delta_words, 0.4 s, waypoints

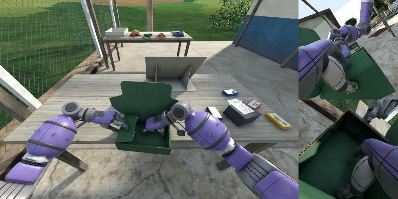R 20 494 258, -1 100 1, -100 -1 10, 48, tips 13 3 124, 14 88 125, 6 44 73, -10 41 65. L -130 425 250, 60 80 -6, -79 61 8, 28, tips 15 -17 125, 15 -77 125, 6 -43 74, -10 -41 66. Base. Head 0 43. Camera 1290, 0 68 73, 100 0 0

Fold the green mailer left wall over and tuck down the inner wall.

R right 1 down 11 near 3 tipnear 1 close 1t501502501i501501500m500500500r500500499 L right 6 down 7 tipaway 1 tipleft 15 close 2t500499499i501500500m500500500r500500500
